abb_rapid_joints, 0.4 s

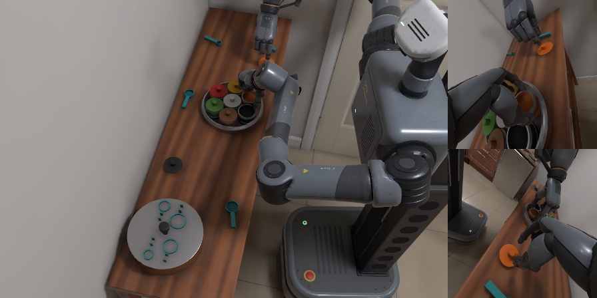R joints -41 79 38 113 120 -79 -74, 354 -454 64, 1 -1 -100, 26 97 -1, 17, tips 17 23 124, 26 70 125, 6 44 75, -13 40 67. L joints 78 12 -82 101 46 -59 46, 412 -263 50, 7 3 -100, -42 91 0, 33, tips 16 -11 123, 26 -78 125, 6 -45 63, -14 -43 56. Torso joints 646. Base. Camera 492 737 1209, 1 -56 -83, -100 -1 0
T_ROB_R: MoveAbsJ [-40.5,78.8,37.9,112.7,120.1,-79.2,-73.7], vmax, fine, tool0;
T_ROB_R: g_MoveTo 17.3;
T_ROB_R: Set_thumb [16.8,22.9,123.9];
T_ROB_R: Set_index [25.6,69.6,124.9];
T_ROB_R: Set_middle [5.6,43.8,74.6];
T_ROB_R: Set_ring [-13.1,40.3,66.7];
T_ROB_L: MoveAbsJ [77.7,12.3,-81.6,100.8,46.3,-59.5,46.0], vmax, fine, tool0;
T_ROB_L: g_MoveTo 33.5;
T_ROB_L: Set_thumb [16.4,-11.4,123.4];
T_ROB_L: Set_index [26.3,-77.5,124.7];
T_ROB_L: Set_middle [5.6,-45.1,63.2];
T_ROB_L: Set_ring [-13.6,-43.1,56.2];
Set_torso [645.5];
Set_base [0.0,0.0,0.0];

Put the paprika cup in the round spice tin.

T_ROB_R: g_MoveTo 17.6;
T_ROB_R: Set_thumb [17.0,23.0,123.2];
T_ROB_R: Set_index [26.2,70.1,125.0];
T_ROB_R: Set_middle [5.6,43.8,74.7];
T_ROB_R: Set_ring [-13.1,40.2,66.7];
T_ROB_L: MoveAbsJ [77.8,12.5,-81.5,100.9,46.7,-59.2,45.3], vmax, fine, tool0;
T_ROB_L: g_MoveTo 38.4;
T_ROB_L: Set_thumb [16.7,-8.5,123.5];
T_ROB_L: Set_index [26.4,-80.2,124.8];
T_ROB_L: Set_middle [5.6,-45.2,63.1];
T_ROB_L: Set_ring [-13.5,-43.2,56.1];
